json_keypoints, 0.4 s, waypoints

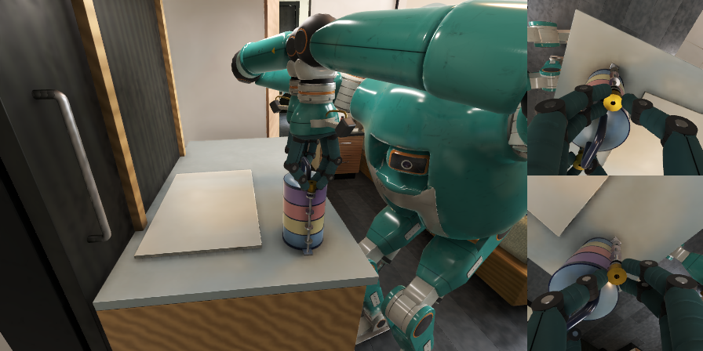R 391 -60 865, 0 0 -100, -87 -50 0, 11, tips 0 -15 145, 12 15 146, -12 12 146. L 433 44 867, 0 0 -100, 100 1 0, 11, tips 0 15 145, 12 -12 145, -12 -15 146. Base. Camera 694 406 1077, -37 -83 -41, -91 42 -2
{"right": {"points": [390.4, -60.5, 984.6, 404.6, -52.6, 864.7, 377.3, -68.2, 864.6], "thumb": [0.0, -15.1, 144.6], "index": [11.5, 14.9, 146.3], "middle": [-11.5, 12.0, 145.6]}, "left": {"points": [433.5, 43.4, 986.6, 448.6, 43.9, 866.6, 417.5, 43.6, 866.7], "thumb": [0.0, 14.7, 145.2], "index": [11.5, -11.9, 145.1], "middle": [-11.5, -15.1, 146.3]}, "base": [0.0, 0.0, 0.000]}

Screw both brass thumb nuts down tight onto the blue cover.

{"right": {"points": [390.6, -60.1, 984.9, 401.0, -60.1, 865.0, 381.0, -60.6, 864.9], "thumb": [0.0, -6.1, 141.1], "index": [11.5, 6.3, 143.5], "middle": [-11.5, 6.6, 143.9]}, "left": {"points": [432.9, 42.2, 987.5, 441.5, 37.9, 867.5, 423.9, 47.3, 867.6], "thumb": [0.0, 0.6, 139.4], "index": [11.5, -6.0, 142.8], "middle": [-11.5, -3.2, 142.4]}, "base": [-0.1, -0.1, 0.000]}
